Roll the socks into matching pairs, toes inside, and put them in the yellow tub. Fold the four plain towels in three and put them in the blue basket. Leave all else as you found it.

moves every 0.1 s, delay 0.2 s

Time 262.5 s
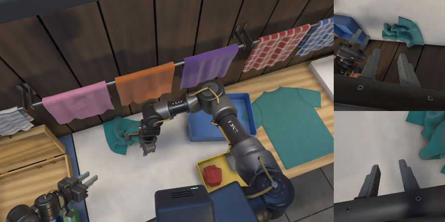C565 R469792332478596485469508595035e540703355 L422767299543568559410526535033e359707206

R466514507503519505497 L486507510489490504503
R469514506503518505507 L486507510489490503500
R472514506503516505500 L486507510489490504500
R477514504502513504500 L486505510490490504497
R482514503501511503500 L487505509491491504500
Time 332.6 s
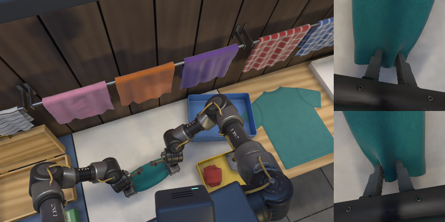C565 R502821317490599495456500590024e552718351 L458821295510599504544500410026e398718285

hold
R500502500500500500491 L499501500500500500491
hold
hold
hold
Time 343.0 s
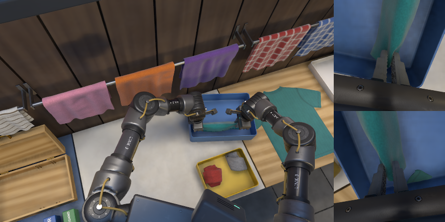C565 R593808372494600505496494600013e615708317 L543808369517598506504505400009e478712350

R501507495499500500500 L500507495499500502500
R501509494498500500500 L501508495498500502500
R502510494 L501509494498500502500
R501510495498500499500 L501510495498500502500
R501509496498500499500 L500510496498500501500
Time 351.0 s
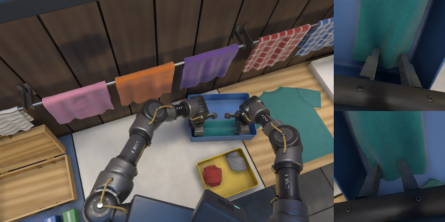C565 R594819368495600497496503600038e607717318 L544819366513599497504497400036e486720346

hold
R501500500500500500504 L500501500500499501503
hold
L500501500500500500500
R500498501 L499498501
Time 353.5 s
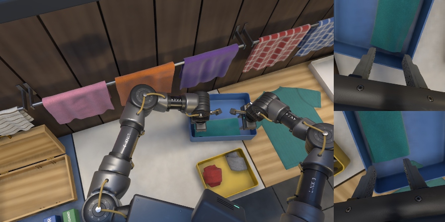C565 R593793368494599514496486599050e628697312 L543793365513598514504514401050e478701352

R500496503506498501504 L504497502507502495504
R500494506510497502500 L506496503510503493500
R500493507512497503500 L509494504512503491500
R501493508513496504500 L510493504514504489500
R501492509515496504500 L511492505516504488500
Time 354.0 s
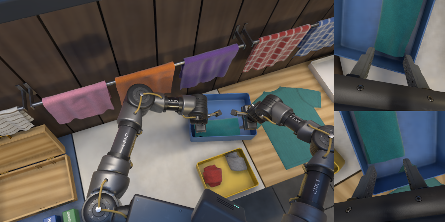C565 R593791369491597523493476597054e631697310 L545791367521595523503523403054e475702352

R501491509516496504500 L510492505517504488500
R500491508516496504500 L510492505517504488500
R500490509516496503500 L510491504517505489500e486507501
R500490509516496503500 L510490504517505489504
R500489509516496503500 L510490504518504489500
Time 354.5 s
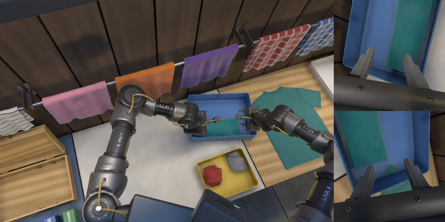C565 R594787374483587546489452587054e643699302 L550787369541579546503549413054e467705353

R500490509517496503504 L508490503518504490500
R499489509518496504500 L507489503518504491500e497501500
R499489508518496504500 L507489503519504491500e503499500
R499488508518497503500e511515484 L506489502519504492500e513500499
R498488509518497503500e508515487 L503489502518504494500e525496498
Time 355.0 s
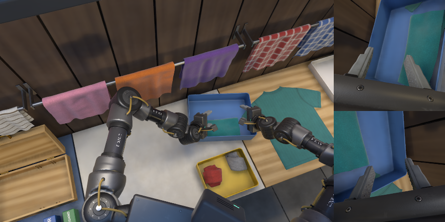C565 R593782378475570567487429569058e651705293 L554782371556554563508572431058e462709354

R496488508518497504500 L501488502518504496503e532495496
R495489507517497504500 L501488502519505497500e520516494
R495489506517497504500 L500488503520505499497e504534493
R494489506517497504503 L497489503521504500500e497541492
R493489505516498505500 L495489503521504501500e496538491
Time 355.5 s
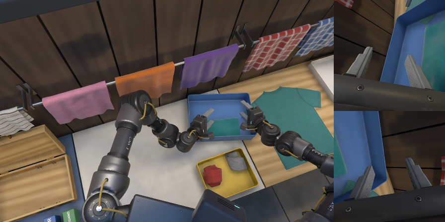C565 R592775383467543584489410542058e655715285 L556776372565527571509590458061e470713352

R493489505516498505500 L495489503522504502500e492535491
R493489505516498505496 L496488503522503503500e488534490
R492489504516497505500 L495489503522502504500e485532490
R491489505515498505500 L494489503521501504500e486527491
R491489505515498505500 L492489503520500504500e487522492
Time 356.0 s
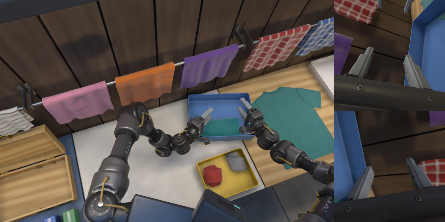C565 R589770385462519591494402518059e654723284 L553772373568507573503599488057e467727348

R491489505515498505500 L492489503518499504500e486520492
R491489504515498505500 L491489503516498504504e483520491
R491489504514499504500 L491489503513497503500e484519491
R491490505514499504500 L489490504510496502500e484517491
R491490506513499504500 L487490504508495501497e484518490
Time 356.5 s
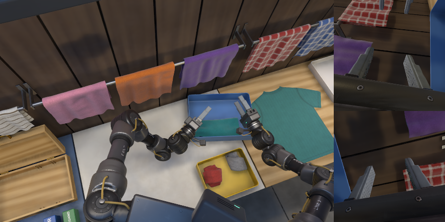C565 R585765387458492591502400493057e647734285 L549766375567490574495598518060e460738344

R490490508513499504505 L483490505508493501500e482521488
R489489509513499504500 L478489506508490500500e480526483
R487490510513498504500 L473488507509488500500e479529479
R487489511512499504497 L469487508510488499500e480530476
R486490511511499504500 L467487508511487498500e482530474
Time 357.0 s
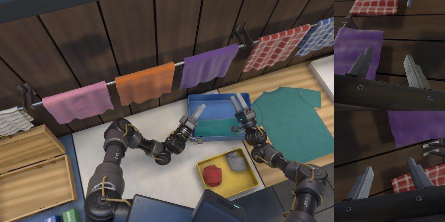C565 R580760391458470585509405471062e637744289 L541761377557480579490594531058e451748339

R487490511511499504500 L466487508512487498500e485528473
R487492510511499504500 L467487507512487498505e489524475
R488492510510499504500 L469488506512489497500e492520478
R490493509508500503500 L473490504511491497500e495517481
R492494507506500502500 L479492503509493498497e497513485
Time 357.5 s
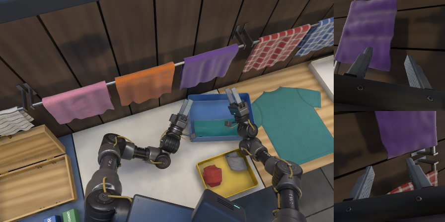C565 R573755397458451576516413453059e619753294 L525754381539463585483587546063e442761327

R494497504504500502500 L484494502507494498500e499509489
R497498502 L491496501e500505494
R499499501501500501500
hold
hold
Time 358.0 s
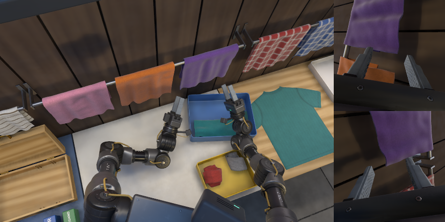C565 R570753399460443572519418446059e603757298 L516752383529452583481582554060e440767320

hold
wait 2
R499498503 L502498503
R498495506 L503496507e502501499
R496491509 L504493512e502502498
R495489512 L504493514e502503497
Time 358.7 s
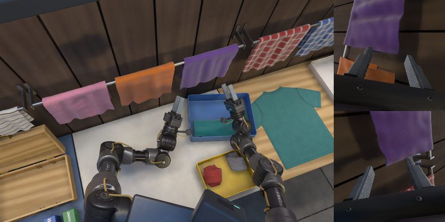C565 R570752400460443572519418446059e601757298 L517751384529452583481582554060e440767320

R494488514 L505491515e504503498
R493488515 L506492516500500500503e505503498
R493488514 L506491516e506503498
R494489512500501500503 L505492514e505503498
R496491509 L503494510500500500495e504501499
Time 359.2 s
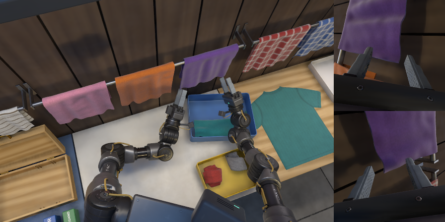C565 R567746407460443572519418446059e596753303 L519747392529452583481582554063e443768319

R497494506500500500500 L502496507
R499498503500500500496
hold
hold
R500500500500500500493 L500499500500500500494
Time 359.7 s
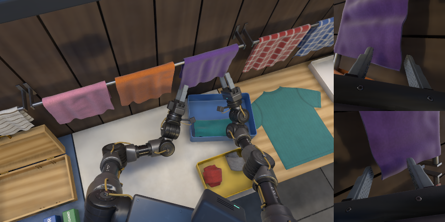C565 R565744410460443572519418446058e592752305 L520745395529452583481582554058e444768319

hold
L500500500
hold
R500500500500500500486 L500500500500500500485
hold
hold
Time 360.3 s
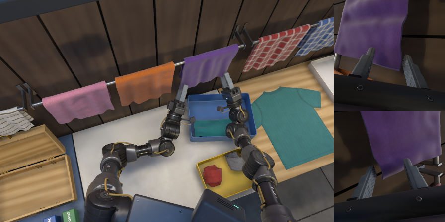C565 R565744410460443572519418446051e592752305 L520745395529452583481582554052e444768319

hold
R500499500500500500483 L500500500500500500490
L500500500500500500490
L500500500500500500493
hold
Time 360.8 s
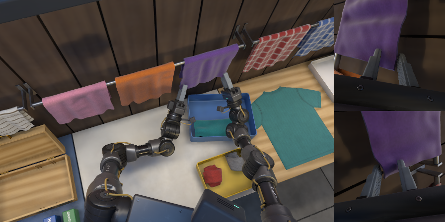C565 R565744410460443572519418446023e592752305 L520745395529452583481582554027e444768319

hold
hold
hold
hold
R500500499500500500490 L500500499500500500488
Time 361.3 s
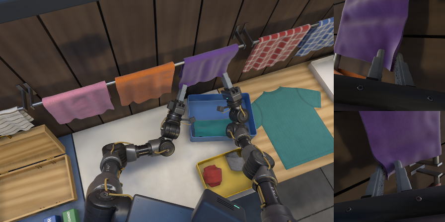C565 R565743410460443572519418446020e592752305 L520745395529452583481582554020e444768319

R500500499500500500488
R500500500
L500499500
hold
R499500500500500500497
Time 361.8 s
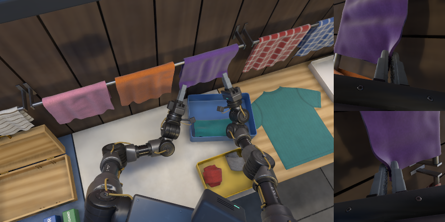C565 R566743410460443572519418446006e592752305 L521745395529452583481582554006e444768319

hold
R500500499500500500505
R500500499500500500495 L500500500500500500495
hold
hold
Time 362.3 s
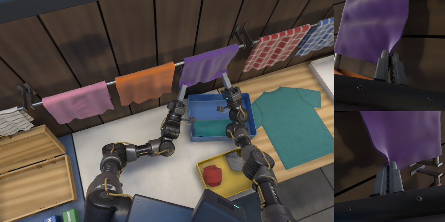C565 R565744410460443572519418446003e592752305 L520745395529452583481582554006e444768319

hold
hold
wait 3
R502498496 L502500495
R505499490 L505500489499501501500
R509500484499500499500 L508499483498502501500
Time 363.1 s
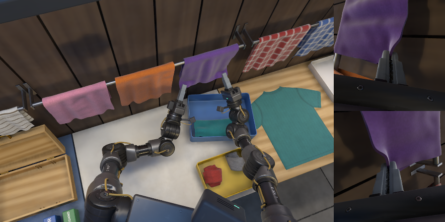C565 R565744410460443572519418446003e592752305 L520745395529452583481582554003e444768319

R512501479499499499500 L509499479498503501500
R513501476498499499500 L510499476498503501500
R512501474498499499500e543490489 L511500474498503501500
R512501475498500499500e538489490 L511499475498502500500
R511501477499500499500 L510499477498502500500
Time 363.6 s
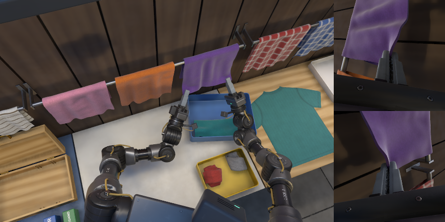C565 R570744401460445573518417448003e616749299 L525745386533455583482583552003e443771316

R509501481499500499500 L508500481499502500500
R507499486 L506499486499502500500
R504499493
L501500497
R500500500
